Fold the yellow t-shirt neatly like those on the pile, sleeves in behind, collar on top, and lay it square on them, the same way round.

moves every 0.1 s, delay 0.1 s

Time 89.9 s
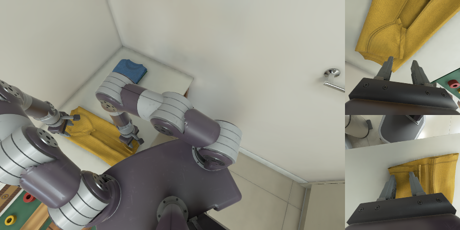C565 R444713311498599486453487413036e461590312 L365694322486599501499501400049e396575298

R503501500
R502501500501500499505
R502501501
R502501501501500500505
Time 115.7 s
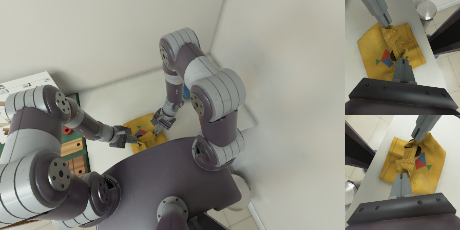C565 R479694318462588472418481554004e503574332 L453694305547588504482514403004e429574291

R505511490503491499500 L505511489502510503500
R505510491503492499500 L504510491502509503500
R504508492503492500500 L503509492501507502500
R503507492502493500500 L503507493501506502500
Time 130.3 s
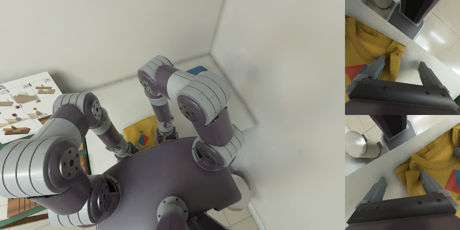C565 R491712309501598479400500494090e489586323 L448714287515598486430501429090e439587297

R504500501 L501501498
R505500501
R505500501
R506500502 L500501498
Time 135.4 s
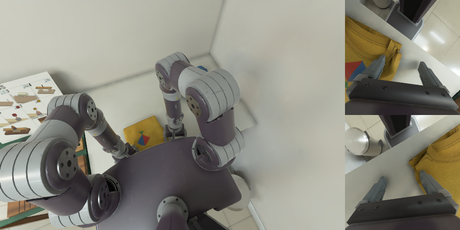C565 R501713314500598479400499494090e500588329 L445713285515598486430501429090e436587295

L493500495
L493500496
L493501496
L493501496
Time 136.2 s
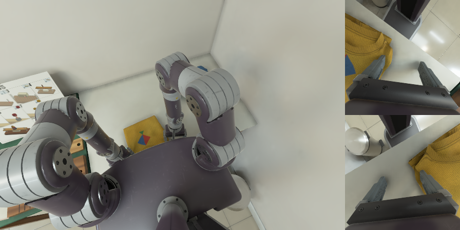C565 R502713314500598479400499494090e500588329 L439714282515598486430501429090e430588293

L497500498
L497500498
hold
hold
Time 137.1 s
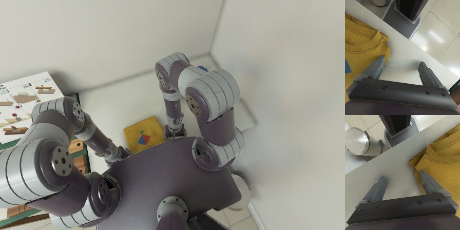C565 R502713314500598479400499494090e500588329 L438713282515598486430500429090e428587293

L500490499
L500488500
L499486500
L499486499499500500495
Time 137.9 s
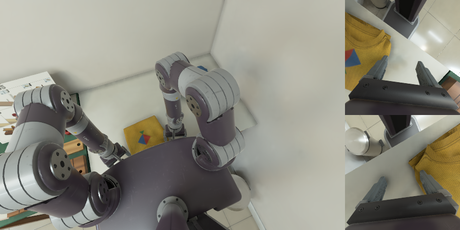C565 R502713314500598479400499494090e500588329 L435701285514598484428499431068e426576296

L488486522499503500500
L486487526499502500494
L486489525500502501500
L488491522500502501500
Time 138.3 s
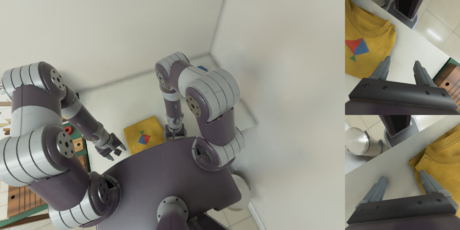C565 R502713314500598479400499494090e500588329 L430696294513598483426498433062e422570307

L490492519500502500497
L492494517
L494496512500501500500
hold
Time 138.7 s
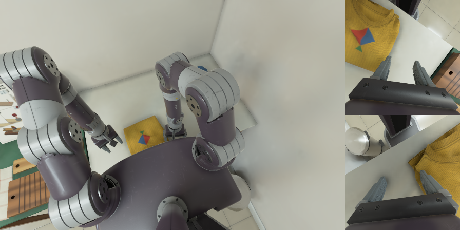C565 R502713314500598479400499494090e500588328 L427694301513598483424498435059e419567312

L499499501499500501500
hold
hold
hold
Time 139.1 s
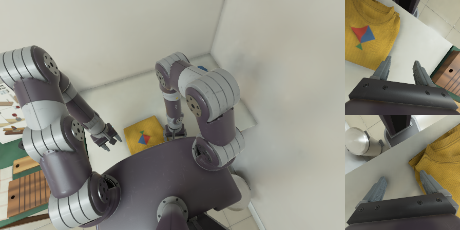C565 R502713314500598479400499494090e500588329 L426693302512598482424497435059e419567312

hold
R501498499501499499500
R501497499501498499500
R500495498501498499500
R500493498502497498500
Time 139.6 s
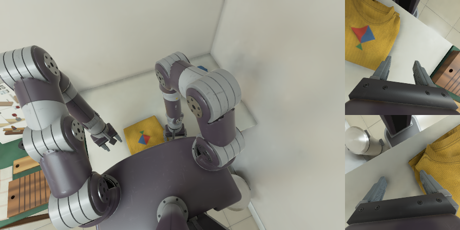C565 R502713314501598480400500492090e499587327 L426693302512598482424497435059e419567312

R499492498502496498500
R498492498502496499497
R494492498503494499497
R490492497505492498500
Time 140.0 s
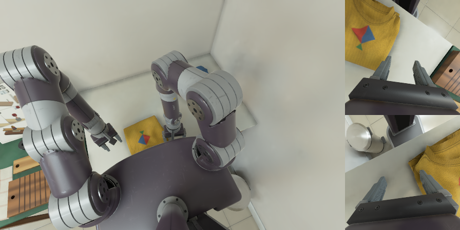C565 R501709313504599483401502487087e496583323 L426693302512598482424497435059e419567312

R484493495506491498500
R480494494506490498497
R478495493505489498500
R477497492505490499500
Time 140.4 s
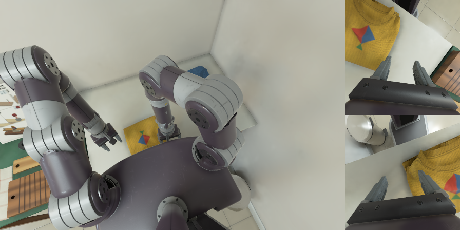C565 R493706312510599493404507473084e487580314 L426693302512598482424497435059e419567313

R476500491504490501500
R477501490502490504500
R480502490502490505500
R483503490502490505500
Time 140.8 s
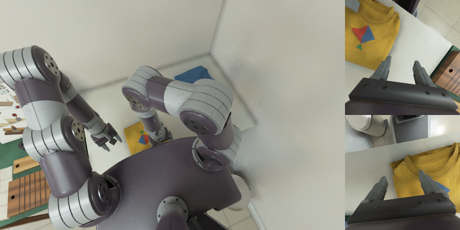C565 R483707308508600500409507459084e482580305 L426694302512598482424497435059e420567313

R488504493501491504500
R492504496500493504500
R496505498499496503500
R498506499499498502500
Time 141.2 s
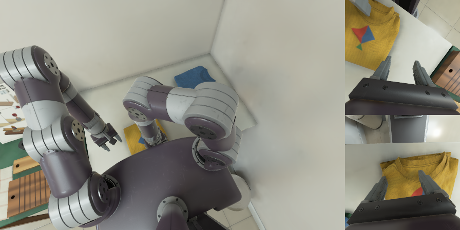C565 R478709305502600502415503448084e484583301 L426694302512598482424497435059e419567313

R500506499499499501500
R500505499499499501500
R500504499
R500503499500499500500
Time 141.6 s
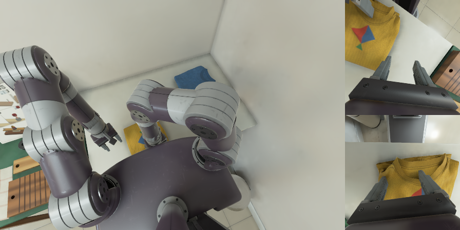C565 R477711305501600500415501447084e484585301 L426694302512598482424497435059e419567313

R501502499500499500500
hold
hold
hold
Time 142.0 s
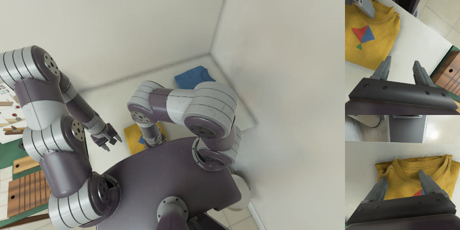C565 R477712305501600500416501446084e484586301 L426694302512598482424497435059e419567313

hold
R501499500
R502499500
R502499501500500499500
R502499501501500499500
R503500501
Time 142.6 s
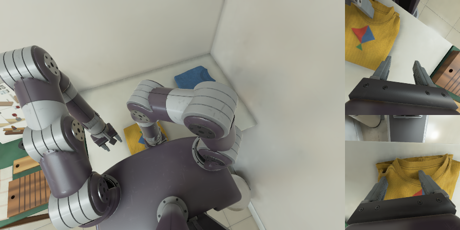C565 R478712305502600501416502446084e484586302 L426694302512598482424497435059e419567313

R502499502501500500500e497500502
R502499501501500500500e494499503
R500499501e494500502
R499500500e495500502
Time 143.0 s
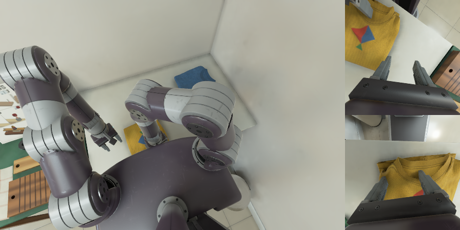C565 R478712306503600502416503446084e482586303 L426694302512598482424497435059e419568313

R499500499500500501500e496500502
R499499497500500502500e497500501
R499499497499500502500e497499501
R498499497e498500502
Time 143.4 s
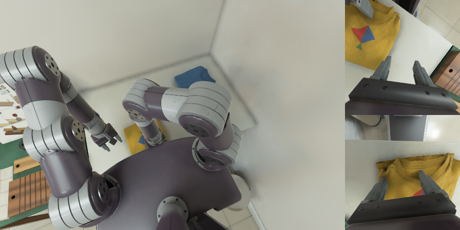C565 R477712306501600501416501446084e481586303 L426694302512598482424497435059e419568313

R499500497499500501500e499500501
Re499500501
hold
R501499499
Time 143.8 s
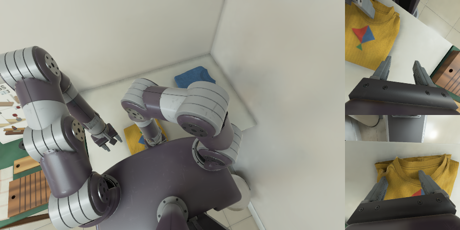C565 R477712305500600500416500446084e480586303 L426694302512598482424497435059e419568313

hold
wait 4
R500501499
R500502499
R501503499
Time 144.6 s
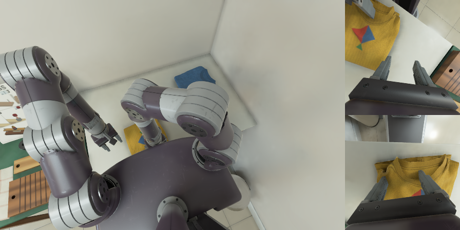C565 R477713305500600500416500446084e480586303 L426694302512598482424497435059e419568313

R501503500
R501503500
R501503499
R501503499
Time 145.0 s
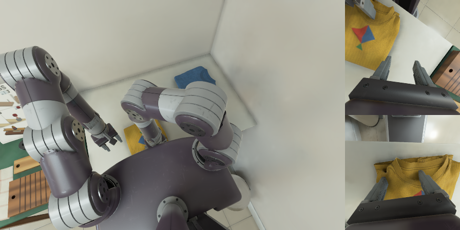C565 R477714305500600501416501446084e479588303 L426694302512598482424497435059e419568313

R501502500499500500500
hold
R501502499
hold
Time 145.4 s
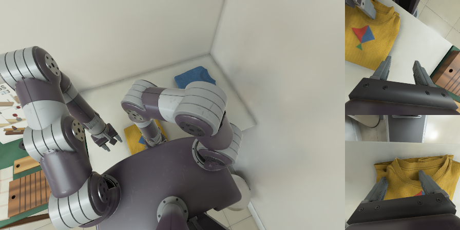C565 R477714305501600500416501446084e480588304 L426694302512598482424497435059e419568313

R501503500
hold
hold
hold
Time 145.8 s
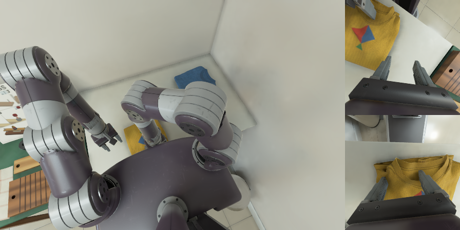C565 R477715305501600500416501446084e479588304 L426694302512598482424497435059e419568313

hold
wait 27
R501503500501500501500
R501503500502500500500
R503502503501499500500
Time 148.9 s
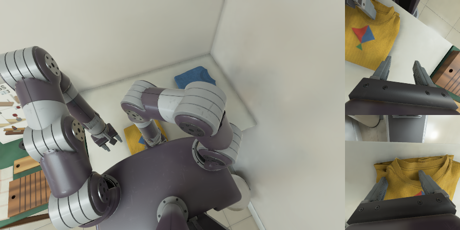C565 R477715305501600501416502446084e477588303 L426694302512598482424497435059e419568313

R504502506500497500500
R506503509500494500500
R508503511500493501500
R510502512500491501500
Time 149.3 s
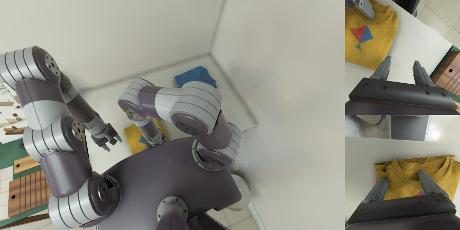C565 R479715308502600502419503441084e478588308 L426694302512598482424497435059e419568313

R511502513500490500500
R512503514500489500500
R512503515500488501500
R513502516500487501500
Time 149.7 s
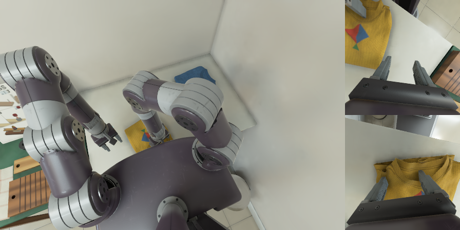C565 R483715314501600502429503430084e481588314 L426694302512598482424497435059e419568313

R515503516500486500500
R515503516500485500500
R514502515500485500500
R513503514500486500500
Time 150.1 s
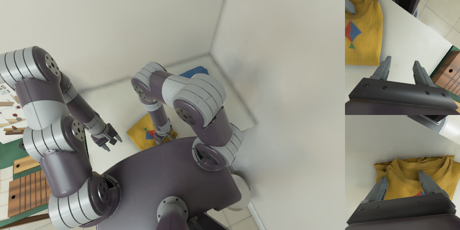C565 R488715321501600503445503416084e486588322 L426694302512598482424497435059e419568313

R513503513500487500500
R512502512500488500500
R512503511500489501500
R511503509500491501500
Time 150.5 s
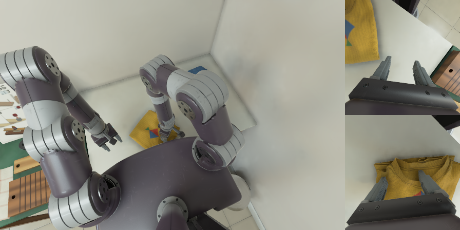C565 R493715326501600503462503408084e491588328 L426694302512598482424497435059e419568313

R509502507500492500500
R508503506500493500500
R507503505500495500500
R504503503499497500500
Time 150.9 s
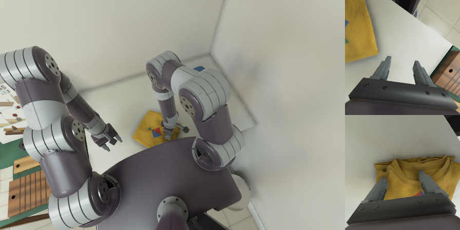C565 R497715329500600504472503404084e495588331 L426694302512598482424497435059e419568313

hold
hold
R502503499500500500500
hold
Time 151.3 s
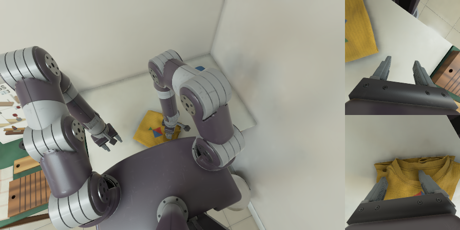C565 R497715330500600503474503404083e495588331 L426694302512598482424497435059e419568313

hold
hold
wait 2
R503503501499499500500
R505503503499496499500
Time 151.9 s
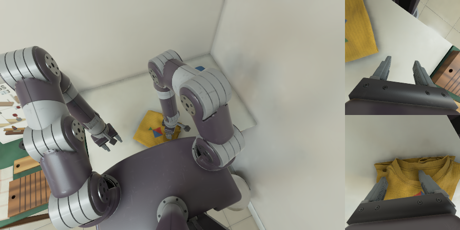C565 R497715330500600503474503403084e495588331 L426694302512598482424497435059e419568313

R508503506499493499500
R511503508500491500500
R514503509500490500500
R516503510499489500500
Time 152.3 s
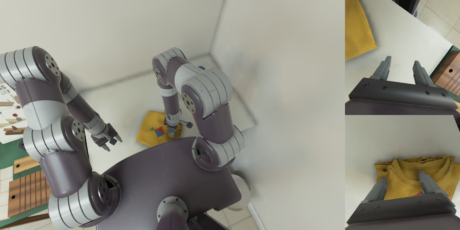C565 R501715333500600504486504401084e499588334 L426694302512598482424497435059e419568313

R518503512499487500500
R519502513500487500500
R521503513500487500500
R522503513499487500500
